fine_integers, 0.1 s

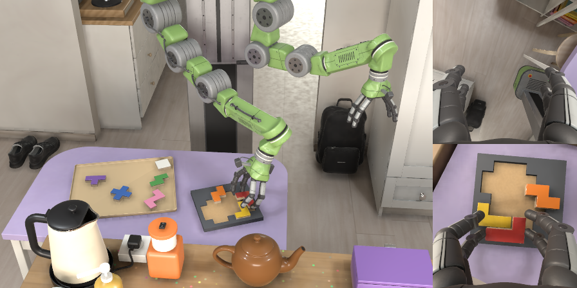R 569 85 51, 15 -40 -90, -93 -38 1, 65, tips 18 -40 147, 18 41 146, -18 42 146, -18 -41 146. L 348 527 204, 8 0 -100, 25 -97 2, 126, tips 18 74 147, 18 -74 147, -18 -74 147, -18 74 147. Base. Camera 1948 56 1219, -82 -3 -57, -2 100 -3
56945,8489,5076,23531,-15810,5244,6474,1843,-4023,14655,1842,4051,14647,-1842,4172,14607,-1842,-4138,14625,34764,52666,20382,30988,4007,1190,12610,1844,7401,14657,1842,-7409,14653,-1842,-7409,14653,-1842,7409,14653,0,0,0

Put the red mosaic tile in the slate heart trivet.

56935,8751,4732,23067,-15273,5730,6496,1843,-4069,14654,1842,4116,14649,-1842,2880,14504,-1842,-2984,14525,34768,52696,20362,30990,4007,1205,12610,1844,7402,14656,1842,-7409,14653,-1842,-7409,14653,-1842,7410,14652,0,7,1
